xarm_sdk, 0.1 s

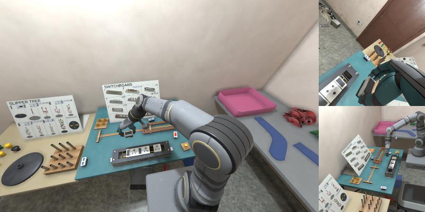R 347 252 202, 1 0 -100, -3 100 0, 41, tips 12 14 105, 19 66 105, 3 68 105. Base. Head -10 44. Camera 20 145 694, 71 -12 -69, -17 -98 0
arm.set_servo_cartesian([347.0, 252.2, 201.7, -179.8, 0.6, -178.5])
arm.set_gripper_position(430)
arm.move_thumb(12.2, 13.6, 104.7)
arm.move_index(18.6, 66.3, 105.2)
arm.move_middle(3.2, 67.5, 105.0)
base.move(0.0, 0.0, 0.0)
head.move(-9.9, 43.9)

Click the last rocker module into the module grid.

arm.set_servo_cartesian([336.1, 220.6, 176.4, -179.9, 0.1, -153.4])
arm.set_gripper_position(272)
arm.move_thumb(15.9, 49.1, 92.4)
arm.move_index(17.5, 42.4, 98.5)
arm.move_middle(3.3, 55.3, 102.2)
base.move(0.0, -0.1, 0.0)
